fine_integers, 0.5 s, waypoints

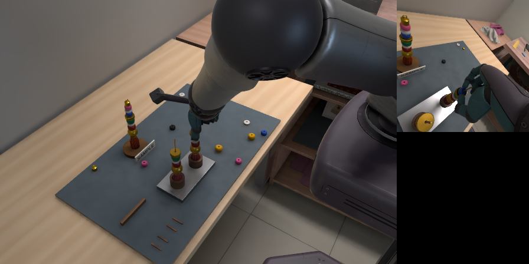R 466 56 902, 8 5 -100, 55 -83 0, 8, tips 18 31 107, 18 62 108, 6 45 63, -10 43 55, -22 42 51. Base. Camera 60 566 1512, 45 -58 -68, -79 -61 -1
46576,5645,90187,-29768,-8979,-1444,768,1794,3094,10653,1784,6248,10820,637,4476,6310,-1000,4316,5548,-2199,4207,5105,0,0,0

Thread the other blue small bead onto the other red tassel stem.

46591,5657,90133,-29765,-8978,-1439,1549,1681,2556,10609,1684,6948,10720,637,4350,7313,-995,4068,6317,-2164,3963,5523,-2,19,0
